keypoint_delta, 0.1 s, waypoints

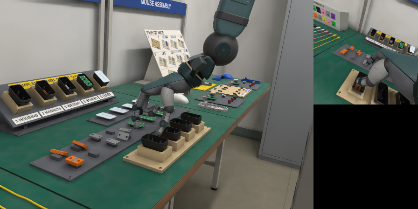R -2 232 627, -19 93 -32, -87 -1 49, 27, tips 15 18 125, 15 76 126, 6 44 73. Base. Camera 310, 2 28 96, 100 -8 0

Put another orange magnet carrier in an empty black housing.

R449503505505499498497500502t500499500i500500500m500500499 B499500500
